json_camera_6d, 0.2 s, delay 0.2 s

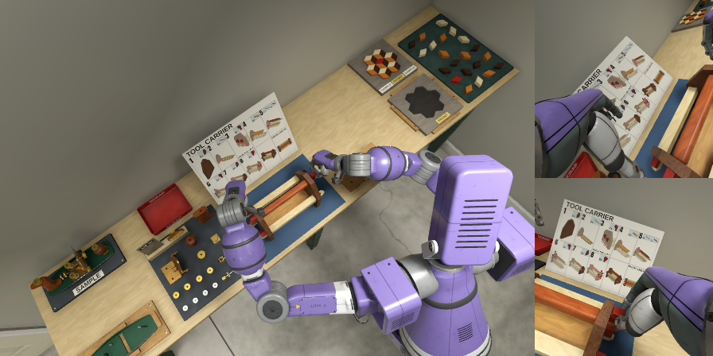R 175 -19 1247, -20 49 85, -56 -77 31, 1, tips 15 36 124, 16 59 125, 6 46 63, -10 43 55. L -83 71 1169, 8 36 93, 12 92 -37, 60, tips 15 4 124, 15 -98 125, 6 -43 74, -10 -40 66. Base. Camera 1349, -8 -36 -93
{"right": {"position": [0.175, -0.019, 1.247], "rotation": [-0.803, 0.413, -0.429, -0.561, -0.766, 0.313], "gripper": 0.001, "thumb": [0.015, 0.036, 0.124], "index": [0.016, 0.059, 0.125], "middle": [0.006, 0.046, 0.063], "ring": [-0.010, 0.043, 0.055]}, "left": {"position": [-0.083, 0.071, 1.169], "rotation": [0.990, -0.142, -0.027, 0.122, 0.921, -0.370], "gripper": 0.060, "thumb": [0.015, 0.004, 0.124], "index": [0.015, -0.098, 0.125], "middle": [0.006, -0.043, 0.074], "ring": [-0.010, -0.040, 0.066]}, "base": [0.000, 0.000, 0.000]}

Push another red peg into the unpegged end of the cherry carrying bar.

{"right": {"position": [0.174, -0.013, 1.256], "rotation": [-0.824, 0.441, -0.356, -0.551, -0.770, 0.321], "gripper": 0.000, "thumb": [0.019, 0.067, 0.108], "index": [0.022, 0.029, 0.109], "middle": [0.006, 0.046, 0.062], "ring": [-0.010, 0.043, 0.055]}, "left": {"position": [-0.084, 0.071, 1.169], "rotation": [0.990, -0.142, -0.027, 0.122, 0.921, -0.370], "gripper": 0.059, "thumb": [0.016, 0.004, 0.124], "index": [0.015, -0.098, 0.125], "middle": [0.006, -0.043, 0.074], "ring": [-0.010, -0.040, 0.066]}, "base": [0.000, 0.000, 0.000]}
